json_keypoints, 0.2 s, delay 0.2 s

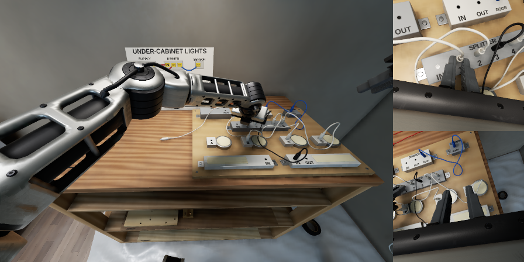R 529 -401 256, 57 5 -82, 9 -100 0, 26. L 600 -133 66, 57 -21 -79, -34 -94 0, 11. Base. Head 8 41. Camera 122 13 399, 75 11 -66, 15 -99 0
{"right": {"points": [461.0, -407.0, 354.4, 527.3, -377.9, 256.0, 531.2, -423.4, 255.8]}, "left": {"points": [531.3, -108.3, 161.0, 594.6, -147.6, 65.7, 604.9, -118.7, 65.6]}, "base": [0.0, 0.0, 0.000], "head": [0.148, 0.717]}

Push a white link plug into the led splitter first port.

{"right": {"points": [462.2, -407.7, 353.4, 528.3, -378.6, 254.9, 532.2, -424.0, 254.7]}, "left": {"points": [532.2, -108.4, 150.1, 595.6, -142.0, 53.4, 602.5, -122.9, 53.4]}}
